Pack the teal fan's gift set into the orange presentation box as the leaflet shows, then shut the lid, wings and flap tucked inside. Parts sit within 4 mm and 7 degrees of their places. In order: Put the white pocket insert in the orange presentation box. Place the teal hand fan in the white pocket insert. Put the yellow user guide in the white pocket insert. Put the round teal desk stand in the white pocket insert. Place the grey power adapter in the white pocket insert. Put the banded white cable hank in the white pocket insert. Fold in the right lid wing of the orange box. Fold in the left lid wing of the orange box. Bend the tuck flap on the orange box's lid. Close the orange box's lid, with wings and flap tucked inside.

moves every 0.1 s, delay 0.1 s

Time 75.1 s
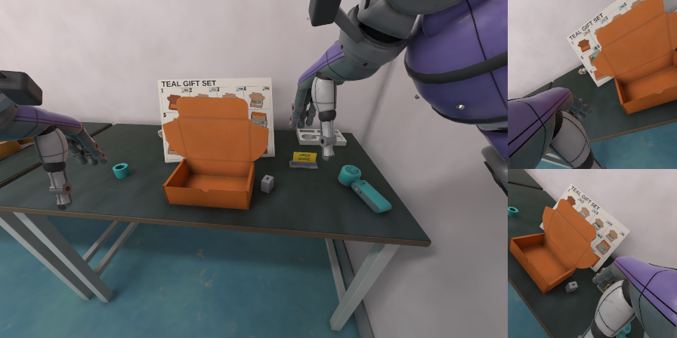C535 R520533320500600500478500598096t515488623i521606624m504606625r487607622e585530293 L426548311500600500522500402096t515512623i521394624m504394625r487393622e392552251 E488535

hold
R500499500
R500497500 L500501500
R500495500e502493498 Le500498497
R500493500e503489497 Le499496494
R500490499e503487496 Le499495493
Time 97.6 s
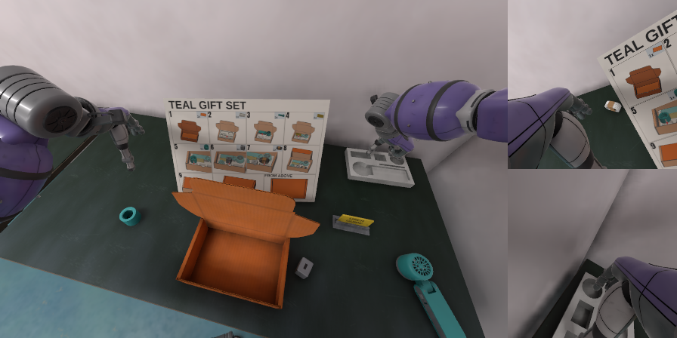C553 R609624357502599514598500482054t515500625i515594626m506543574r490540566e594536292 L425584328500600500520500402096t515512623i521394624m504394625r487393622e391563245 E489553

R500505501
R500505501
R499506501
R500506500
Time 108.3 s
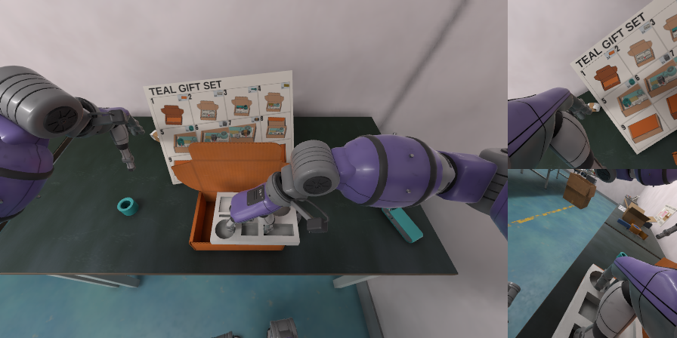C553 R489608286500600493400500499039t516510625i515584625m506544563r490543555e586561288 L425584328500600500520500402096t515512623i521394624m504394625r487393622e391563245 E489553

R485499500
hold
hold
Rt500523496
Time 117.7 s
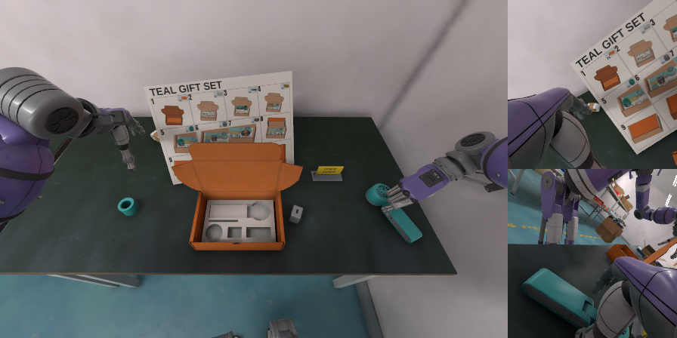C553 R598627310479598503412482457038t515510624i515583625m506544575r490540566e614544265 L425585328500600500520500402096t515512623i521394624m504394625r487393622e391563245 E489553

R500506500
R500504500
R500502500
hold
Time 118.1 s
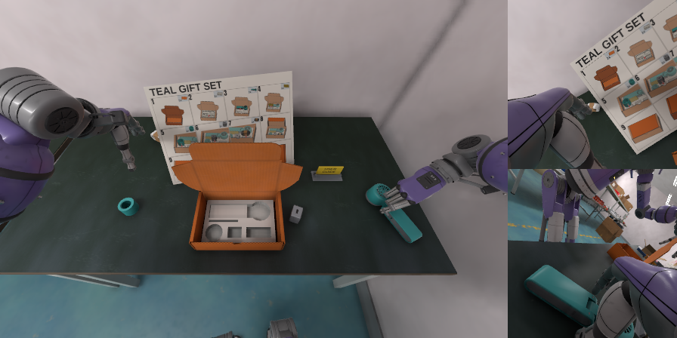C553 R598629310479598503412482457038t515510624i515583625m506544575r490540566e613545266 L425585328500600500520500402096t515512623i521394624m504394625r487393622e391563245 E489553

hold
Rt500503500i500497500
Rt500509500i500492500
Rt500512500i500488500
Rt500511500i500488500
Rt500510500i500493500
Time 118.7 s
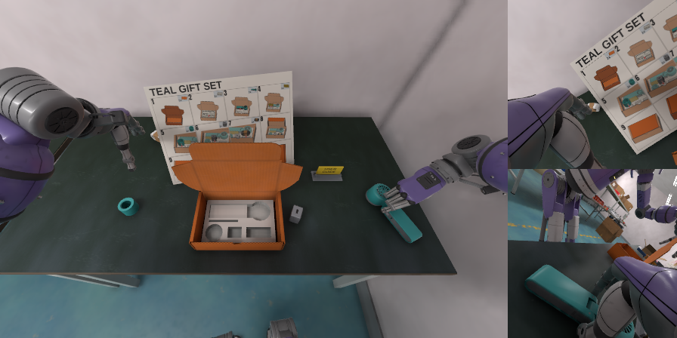C553 R598629310479598503412482457024t515520625i515574626m506544575r490540566e613545266 L425585328500600500520500402096t515512623i521394624m504394625r487393622e391563245 E489553

Rt500501499i500496499m500500499
Rt501507498i501489497m500500497r500500498
Rt501514496i502482495r500500497
Rt502517496m500500497
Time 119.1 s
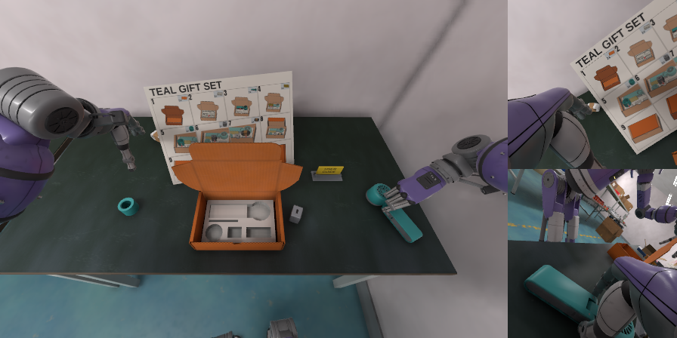C553 R598629310479598503412482457023t515520624i515571625m506544572r490541564e613545266 L425585328500600500520500402096t515512623i521394624m504394625r487393622e391563245 E489553

Rt502519496i503483496m500500497r500500497
Rm500500497r500500497
Rm500500497
R500499500m500500497r500500497
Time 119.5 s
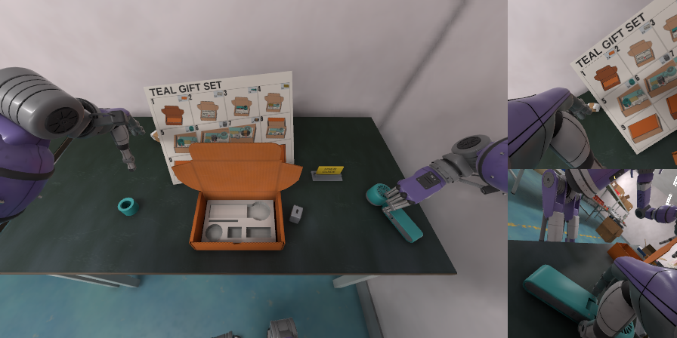C553 R598629310479598503412482457022t515521624i516571625m506544569r490541561e613545266 L425585328500600500520500402096t515512623i521394624m504394625r487393622e391563245 E489553

R500492500
R498485500m500500497r500501497
R490484498
R479486496i501483496m500500497r500501498
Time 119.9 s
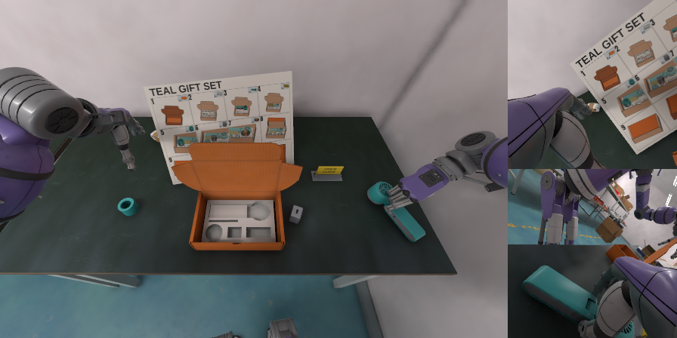C553 R597624310479598503412482457022t515520624i516571625m506544565r490541558e615542264 L425585328500600500520500402096t515512623i521394624m504394625r487393622e390563245 E489553

R469488493
R465488492
R469489493m500501499r500501499
R478491496
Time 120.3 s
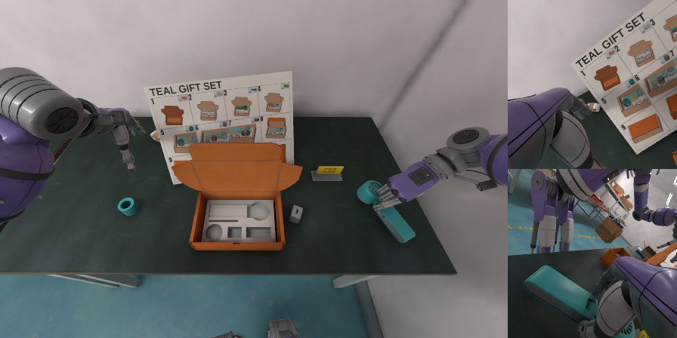C553 R584620307479598503412482457022t515520624i515571625m506544563r490542557e618537260 L425585328500600500520500402096t515512623i521394624m504394625r487393622e391563245 E489553

R489495498
hold
R500500500500500501500
hold
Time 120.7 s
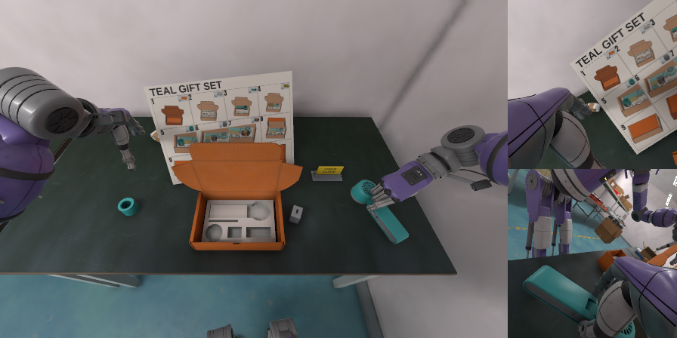C553 R581619306479598503412482457023t515520624i515571625m506545563r490543556e618536259 L425585328500600500520500402096t515512623i521394624m504394625r487393622e391563245 E489553

hold
B500500499
B495505492
R500499500 B487513478
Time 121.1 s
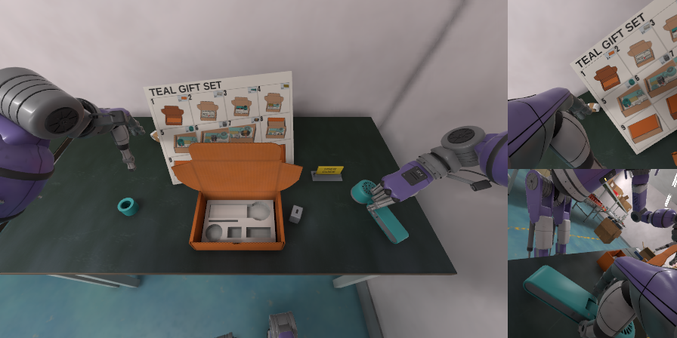C554 R581619306478598503412481457023t515520624i515571625m506545563r490543556e617536259 L425585328500600500520500402096t515512623i521394624m504394625r487393622e390563245 E489553

B478522463
B473529453
B471531450
B474528454
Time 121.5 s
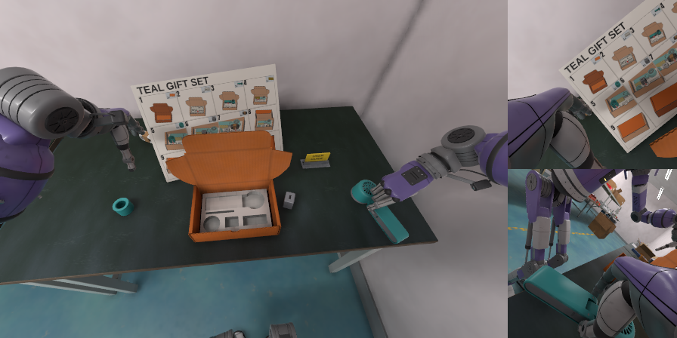C553 R581619307478598503412482457023t515520624i515571625m506545563r490543556e618536260 L425584328500600500520500402096t515512623i521394624m504394625r487393622e391563246 E489553

B479522463
B488513478
hold
hold
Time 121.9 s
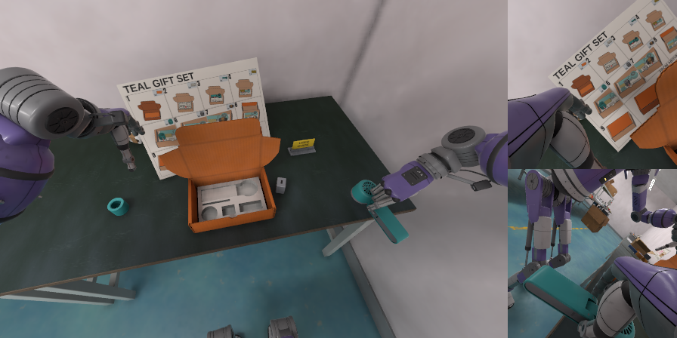C553 R581619307478598503412482457023t515520624i515571625m506545563r490543556e618536260 L425584328500600500520500402096t515512623i521394624m504394625r487393622e391563246 E489553

hold
hold
hold
hold
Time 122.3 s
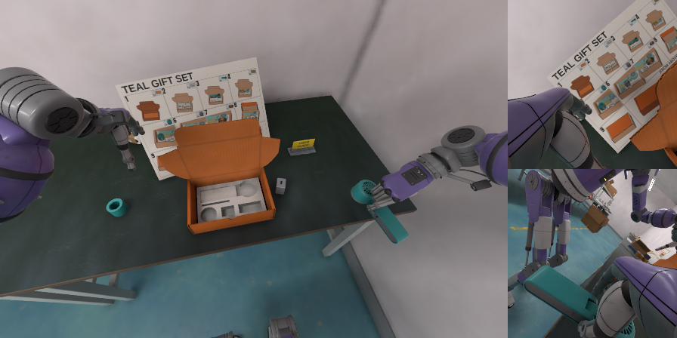C553 R581619307478598503412482457023t515520624i515571625m506545563r490543556e618536259 L425585328500600500520500402096t515512623i521394624m504394625r487393622e391563245 E489553

hold
R492493504500503500500
R481485507499507500500
R467477512499515501500
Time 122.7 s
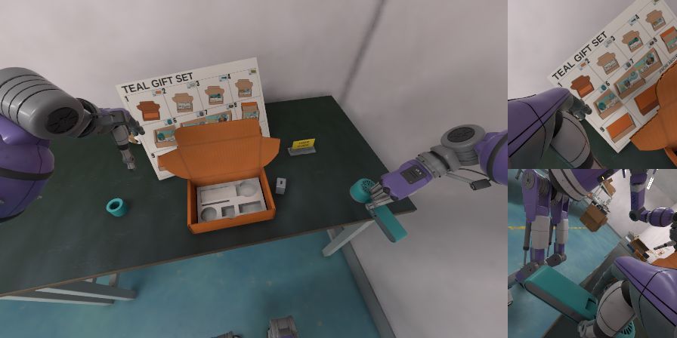C553 R578616308479598503410482461023t515520624i515571625m506545563r490543556e618535259 L425585328500600500520500402096t515512623i521394624m504394625r487393622e390563245 E489553

R455473515498523501500
R445471517498529501500
R441475515498531501500
R444481511499529501500
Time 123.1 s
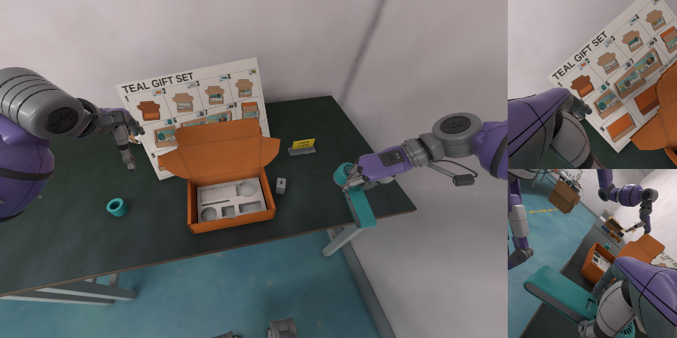C553 R557606315481598508402481496023t515520624i515571625m506545563r490543556e619531256 L425585328500600500520500402096t515512623i521394624m504394625r487393622e391563245 E489553

R448486508499527502500
R453489507500524502500
R461493505500520502500
R466496503500517502500
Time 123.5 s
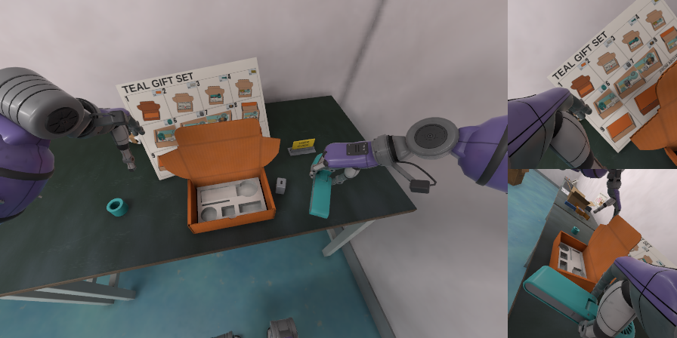C553 R538602318483598513407480529023t515520624i515571625m506545563r490543556e619533258 L425585328500600500520500402096t515512623i521394624m504394625r487393622e391563245 E489553

R468497502500516502500
R469498501500515502500
R466499500500517503500
R465501501501518503500
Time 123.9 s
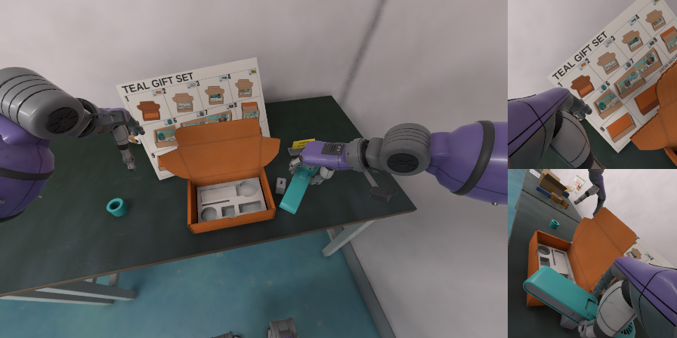C553 R525601318484597516416478549023t515520624i515571625m506545563r490543556e616539263 L425585328500600500520500402096t515512623i521394624m504394625r487393622e391563245 E489553

R466501502501519503500e482542511
R460503501502522503500
R451506500502527503500
R443507500503532504500
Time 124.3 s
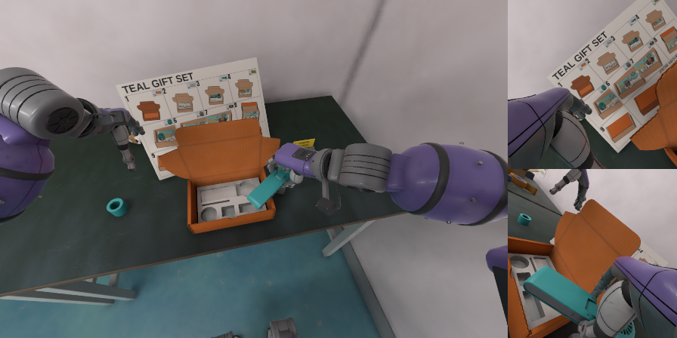C553 R508603319486596523436473572023t515520624i515571625m506545563r490543556e604561269 L425585328500600500520500402096t515512623i521394624m504394625r487393622e390563245 E489553

R441508499503534504500
R445511499503532504500
R450514501503529502500e414547498
R464519505502521501500e438527497
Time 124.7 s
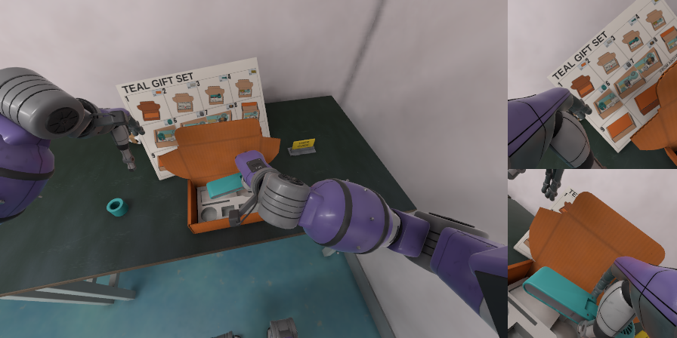C553 R487607320492595531475468591023t515520624i515571625m506545563r490543556e570588270 L425585328500600500520500402096t515512623i521394624m504394625r487393622e391563245 E489553

R480525509502510500500e469511497
R495528509e494504496
R500526505e501502495
R501519501e502502495
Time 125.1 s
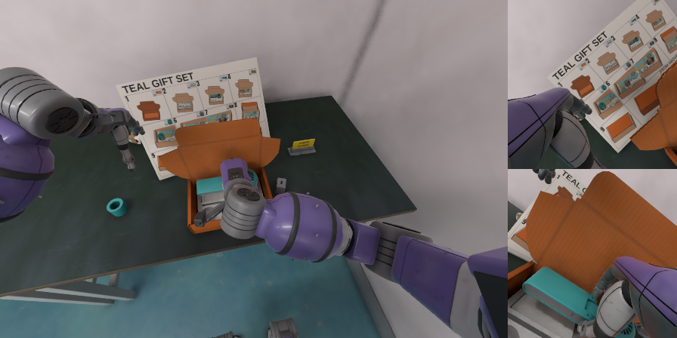C553 R482617323495594533483466593023t515520624i515571625m506545563r490543556e562592269 L425585328500600500520500402096t515512623i521394624m504394625r487393622e390563245 E489553

Re501501497
R500502499
hold
R500500500
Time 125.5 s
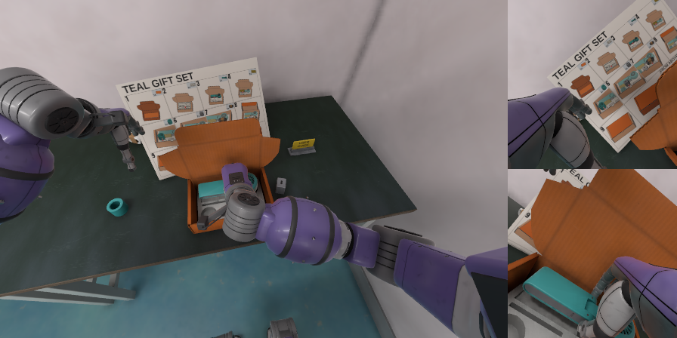C553 R482619323495594533483466592023t515520624i515571625m506545563r490543556e563592268 L425585328500600500520500402096t515512623i521394624m504394625r487393622e391563245 E489553

R501500501498500500500
R501499502495499501500
R501498503492498502500
R500498504492497502500
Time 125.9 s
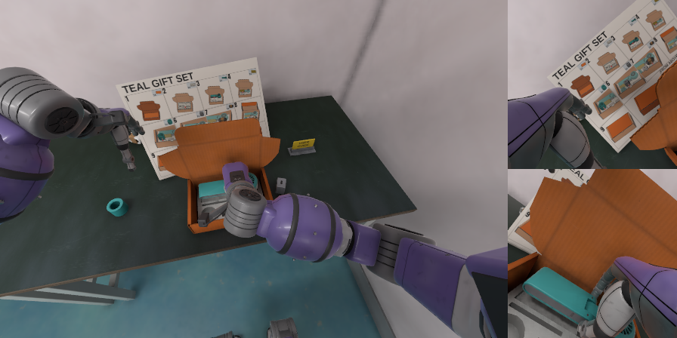C553 R482619323493596527482472594023t515520624i515571625m506545563r490543556e563591269 L425585328500600500520500402096t515512623i521394624m504394625r487393622e391563245 E489553

R500498503494498501500
hold
hold
hold
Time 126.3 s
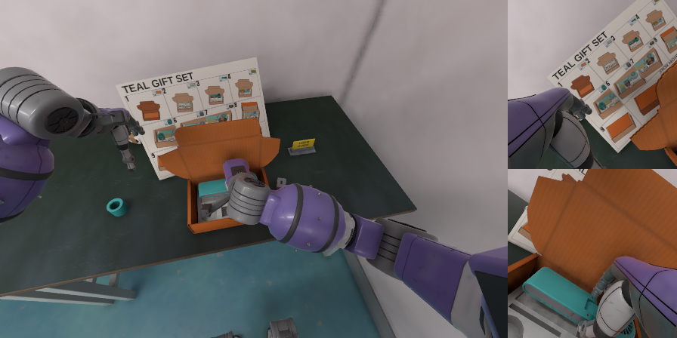C553 R482619324492597522480477595023t515520624i515571625m506545563r490543556e564590270 L425585328500600500520500402096t515512623i521394624m504394625r487393622e391563245 E489553

hold
R500502499500500501500
R500504498
R500505499
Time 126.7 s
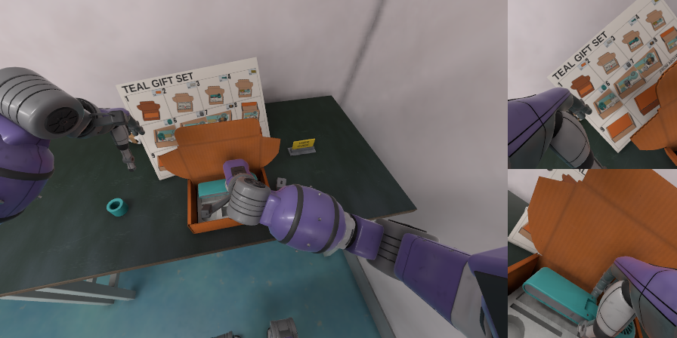C553 R482620323491597522481477595023t515520624i515571625m506545563r490543556e564591270 L425585328500600500520500402096t515512623i521394624m504394625r487393622e391563245 E489553

R500505500
R500505500
R500505500
R500505500
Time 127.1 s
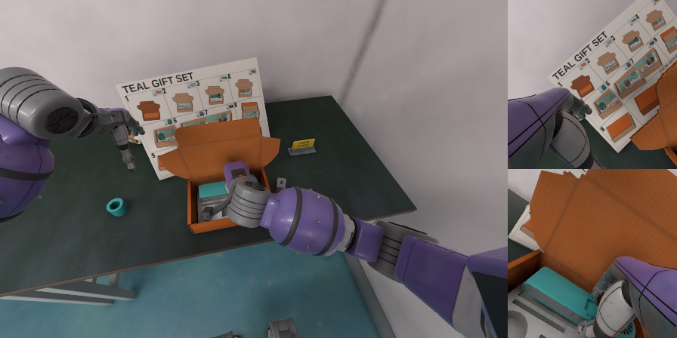C553 R482622323491597522480476595023t515520624i515571625m506545563r490543556e564591269 L425585328500600500520500402096t515512623i521394624m504394625r487393622e391563245 E489553

R500505500
R500505500t500519496
R500504500
hold
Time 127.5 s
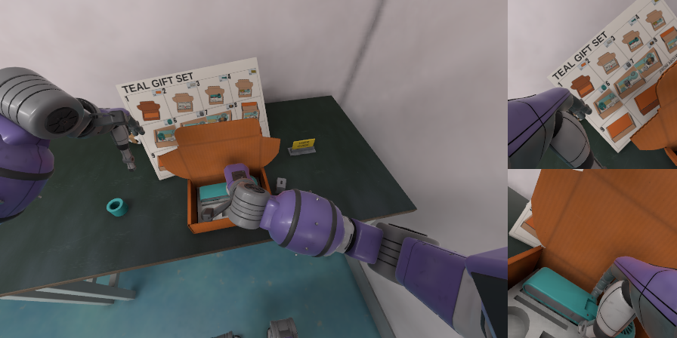C553 R482624323491597522480477595022t515521624i515571625m506545563r490543556e564591268 L425585328500600500520500402096t515512623i521394624m504394625r487393622e391563245 E489553

hold
Rt501518496
R500500500t501508499i501492499
Rt500499500i500501500
hold
Rt500499500i500502500
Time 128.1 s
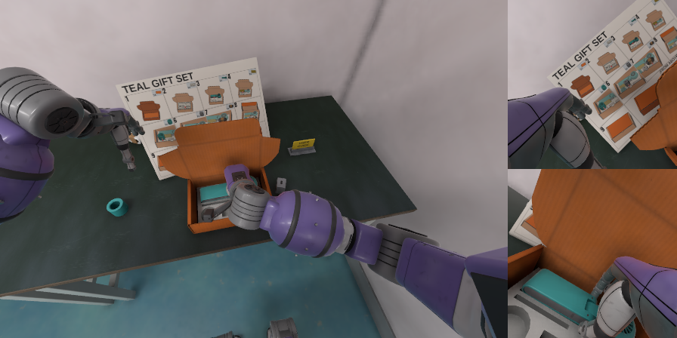C553 R482624323491597522481476595025t514519624i515572625m506545563r490543556e564592268 L425585328500600500520500402096t515512623i521394624m504394625r487393622e391563245 E489553

Rt500498500i500502500
hold
Rm500500501
Ri500501500m500499505r500498505
R500495500t501500500m500500506r500497506e502497504
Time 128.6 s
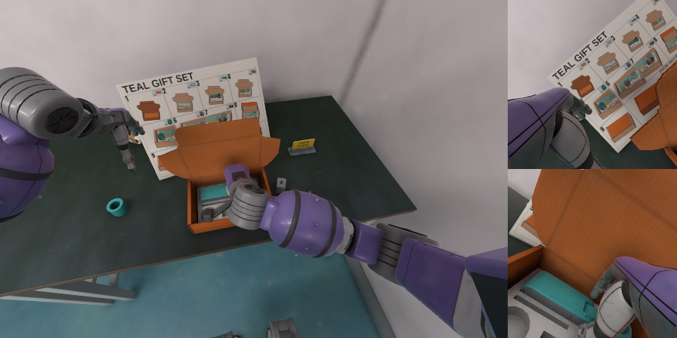C553 R482624323491597522481476595028t514517624i515575625m506544564r490542557e564592268 L425585328500600500520500402096t515512623i521394624m504394625r487393622e391563245 E489553

R500488500i500501500m500500506r500498507
R501478498m500500506r500500505
R501470495m500499505r500500504
R513472489
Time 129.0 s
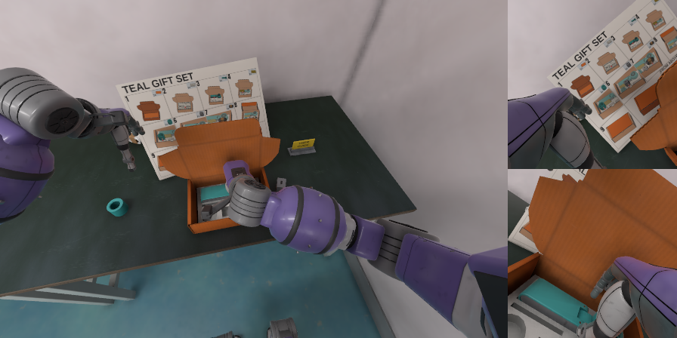C553 R482616322491597522481476595028t515517624i515576625m506544572r490540565e564590270 L425585328500600500520500402096t515512623i521394624m504394625r487393622e391563245 E489553

R530483481m500500502e531494493
R549492482498500499500e549487489
R560495491496500498500e558477489
R564495505494500497500e559468492
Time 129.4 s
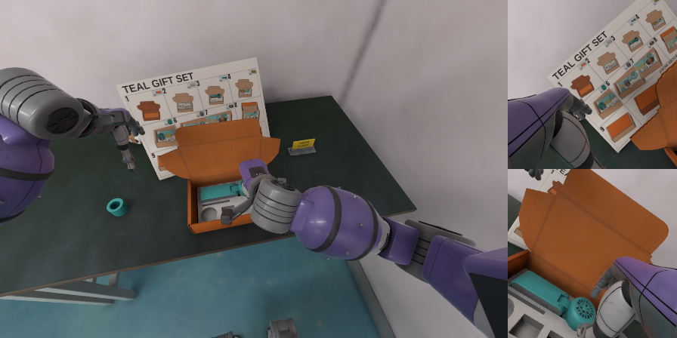C553 R499611316492598520480479596028t515517624i515576625m506544574r490540566e581585267 L425585328500600500520500402096t515512623i521394624m504394625r487393622e390563245 E489553

R564496518493500497500e556460496
R560497529492501497500e547458499
R557498538493501497500e537459501
R550499546494501498500e524466505
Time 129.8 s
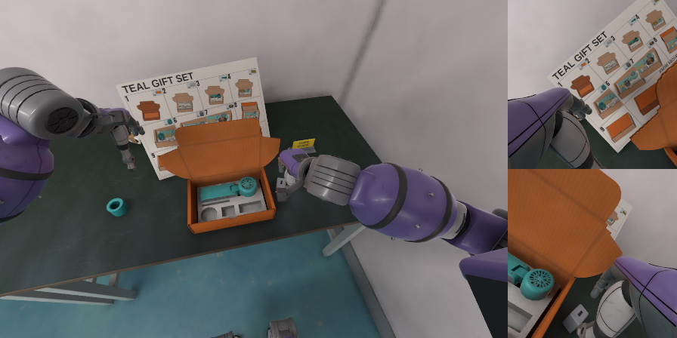C553 R524610326496599510480489597028t515517624i515576625m506544574r490540566e600569266 L425585328500600500520500402096t515512623i521394624m504394625r487393622e390563245 E489553

R544502553495500498500
R535505557495500498500
R527507561495501498500
R518509562496501498500
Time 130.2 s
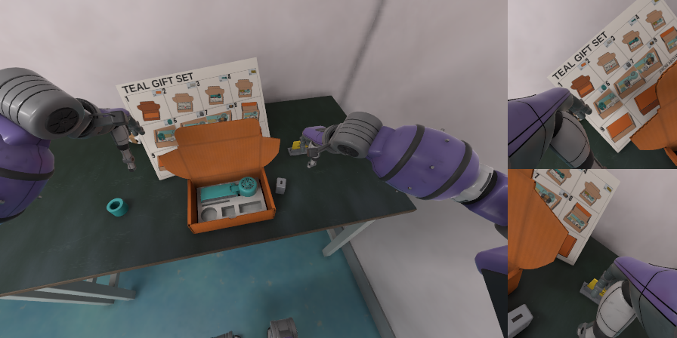C553 R540611349499600502480498598028t515517624i515576625m506544574r490540566e601563272 L425585328500600500520500402096t515512623i521394624m504394625r487393622e390563245 E489553

R510511560
R504511549499500499500
R500509535
R499506521
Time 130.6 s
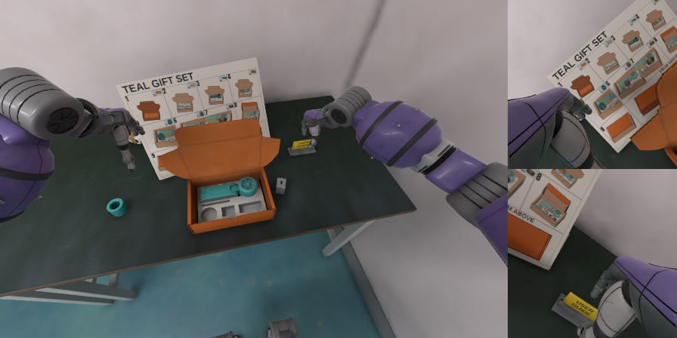C553 R543615369500600499481501598028t515517624i515576625m506544574r490540566e589565283 L425585328500600500520500402096t515512623i521394624m504394625r487393622e391563245 E489553

R499503508
R499501501
R499501500
hold
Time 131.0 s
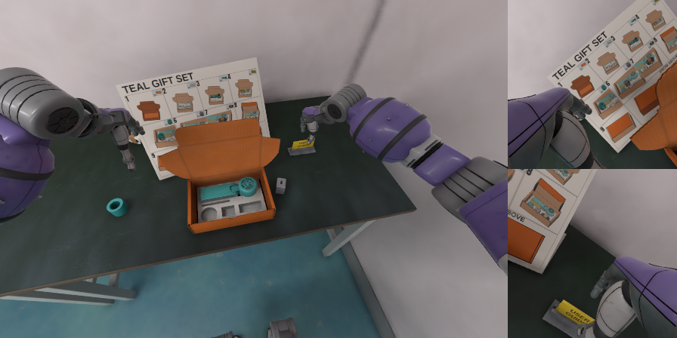C553 R543616372500600500481500598028t515517624i515576625m506544574r490540566e587565284 L425585328500600500520500402096t515512623i521394624m504394625r487393622e391563245 E489553

Rt500501500
Rt500506500i500494500
Rt500511500i500489500
Rt500504500i500496500m500500499
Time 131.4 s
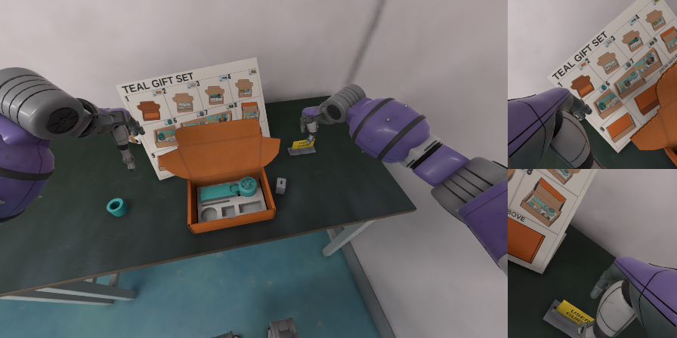C553 R543616372500600500481500598020t515522624i515571625m506544574r490540566e587565284 L425585328500600500520500402096t515512623i521394624m504394625r487393622e391563245 E489553

Rm500499500
Rt500503500i500497500m500500501
Rt500503499m500500501
Rt501508499i501491499m500500497r500501498
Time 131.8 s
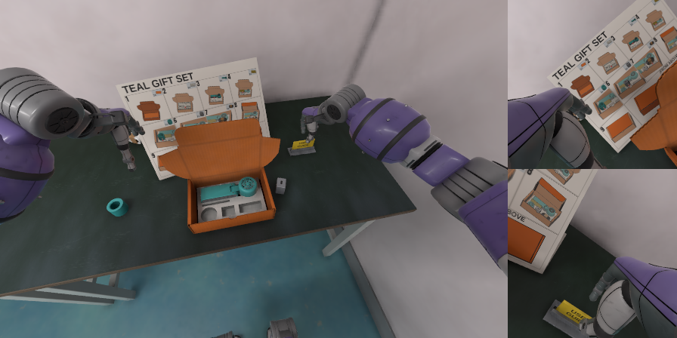C553 R543616372500600500481500598014t515526624i515567625m506543575r490540566e587565284 L425585328500600500520500402096t515512623i521394624m504394625r487393622e391563245 E489553

Rt500502500i500498500m500501500r500500501
Rt500502500i500497499m500500499r500500501
Rt499499501i499502501m500500502
R500501500
R500503500
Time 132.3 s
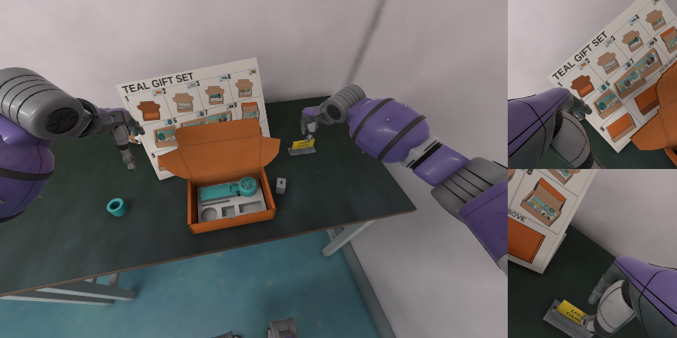C553 R543616372500600500481500598010t515528624i515564625m506543574r490540566e587565284 L425585328500600500520500402096t515512623i521394624m504394625r487393622e391563245 E489553

R500506500
R500506500
R500506500
R500506500
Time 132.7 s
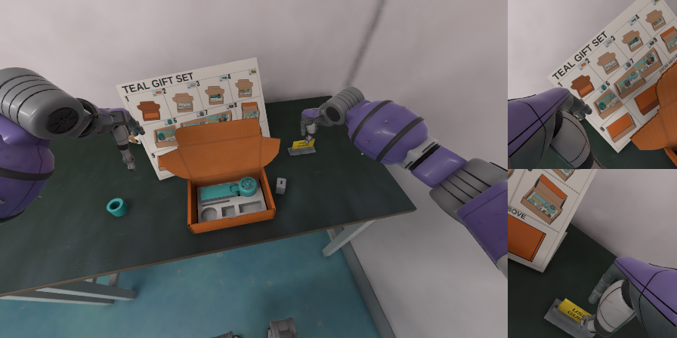C553 R543618372500600500481500598011t515528625i515565626m506543574r490540566e587566284 L425585328500600500520500402096t515512623i521394624m504394625r487393622e391563245 E489553

R500506500
R500505500
R500505500
R500506500
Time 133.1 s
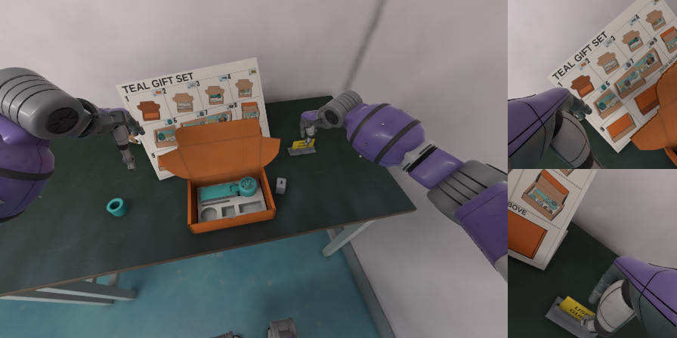C553 R542620372500600500481500598011t515528625i515565626m506543574r490540566e586567284 L425585328500600500520500402096t515512623i521394624m504394625r487393622e391563245 E489553

R500506500
R500506500
R500504500
hold
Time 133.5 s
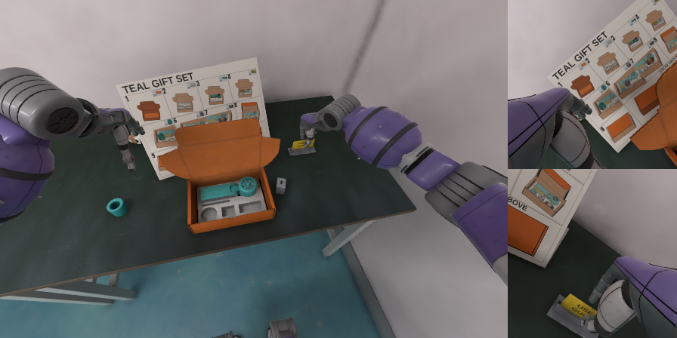C553 R543623372500600500481500598011t515528625i515565626m506543574r490540566e586568284 L425585328500600500520500402096t515512623i521394624m504394625r487393622e391563245 E489553

hold
Rt500502500i500498500
Rt500506500i501493500
Rt500506500
Rt500506500i501492500
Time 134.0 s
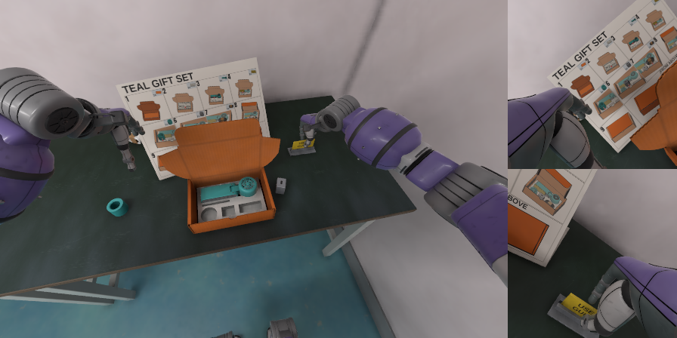C553 R543623372500600500481500598006t515531625i516562626m506543574r490540566e586568284 L425585328500600500520500402096t515512623i521394624m504394625r487393622e391563245 E489553

Rt500505500i501493500
Rt500505500i501493500
Rt500505500i501494499
Rt500506500i500496499
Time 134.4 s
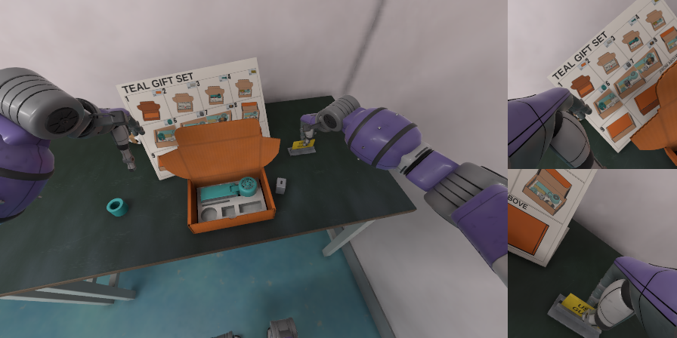C553 R543623372500600500481500598000t515537625i517554626m506543575r490540566e586568284 L425585328500600500520500402096t515512623i521394624m504394625r487393622e391563245 E489553

Rt500505498i500494498m500500499r500500499
Rt501509496i501490497m500500497r500500497
Rt501509496i502489496
R500496500t501511496i502488496m500500497r500500497
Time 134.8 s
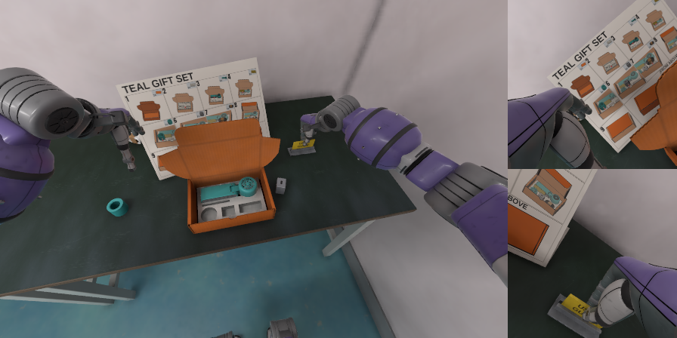C553 R543623372500600500481500598000t515538625i516553626m506543573r490540564e586568284 L425585328500600500520500402096t515512623i521394624m504394625r487393622e391563245 E489553

R500488500i502489496m500500497r500500497
R500482498t501510497m500500497
R500480495m500500497r500500497e510490500
R501481484i501492498m500500497r500501497
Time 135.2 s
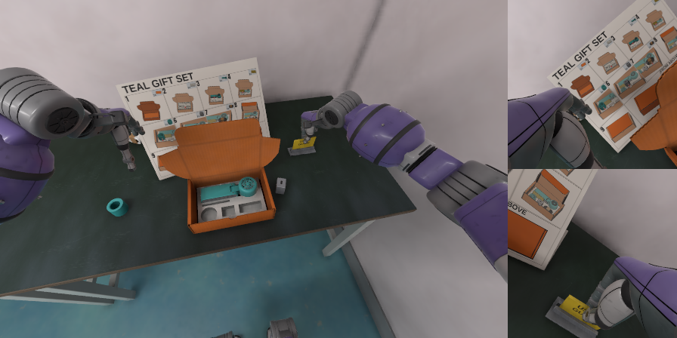C553 R542618371500600500481500598000t515536625i517550625m506544569r490540561e588565284 L425585328500600500520500402096t515512623i521394624m504394625r487393622e391563245 E489553

R500484470
R497485455m500500497r500501497
R493483444
R486481439t502511497m500500497r500501498
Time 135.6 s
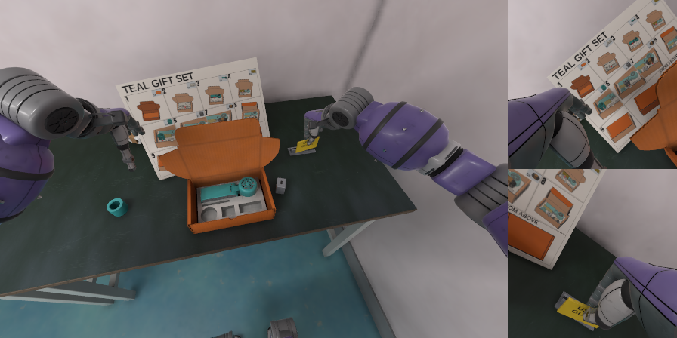C553 R542611358500600500481500598000t514538625i517552626m506544566r490541558e598562276 L425585328500600500520500402096t515512623i521394624m504394625r487393622e391563245 E489553

R478481438
R469482444
R459484450499499500500i502490497m500501499r500501499
R449487458e474520515
